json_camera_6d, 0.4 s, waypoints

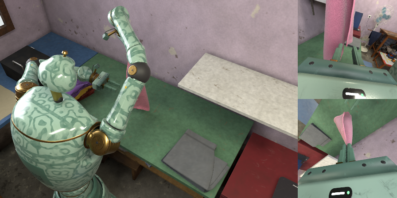R -92 -232 1328, 19 60 78, -48 -63 61, 3. L -181 -64 1501, 90 38 -18, -41 66 -64, 30. Base. Camera 1296, 0 -69 -72
{"right": {"position": [-0.092, -0.232, 1.328], "rotation": [-0.858, 0.486, -0.168, -0.478, -0.635, 0.607], "gripper": 0.003}, "left": {"position": [-0.181, -0.064, 1.501], "rotation": [0.123, -0.650, -0.750, -0.408, 0.656, -0.635], "gripper": 0.030}, "base": [0.000, 0.000, 0.000]}

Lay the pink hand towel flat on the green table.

{"right": {"position": [-0.092, -0.232, 1.328], "rotation": [-0.857, 0.487, -0.169, -0.481, -0.634, 0.606], "gripper": 0.000}, "left": {"position": [-0.135, -0.042, 1.492], "rotation": [0.128, -0.642, -0.756, -0.408, 0.661, -0.630], "gripper": 0.027}, "base": [0.000, 0.000, 0.000]}
